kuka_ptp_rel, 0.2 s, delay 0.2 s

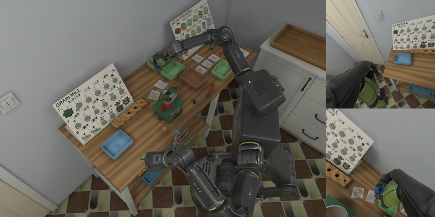R joints 131 42 -114 90 -96 82 -109, 559 -270 273, 0 -1 -100, 89 -46 1, 15, tips 15 32 124, 23 63 125, 6 63 125, -10 43 56, -22 42 51. L joints 148 71 -114 107 99 -79 51, 445 314 319, 4 -26 -96, -99 -17 1, 23, tips 16 -21 107, 17 -73 107, 7 -43 74, -10 -40 66, -21 -39 60. Torso joints 336. Base. Camera 313 724 1287, 13 -57 -81, -98 -21 -1

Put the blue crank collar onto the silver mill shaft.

R: PTP_REL {A1 1.58, A2 -2.98, A3 0.80, A4 4.67, A5 2.08, A6 1.95, A7 7.39}
R: GRIP(0.9)
L: GRIP(22.8)
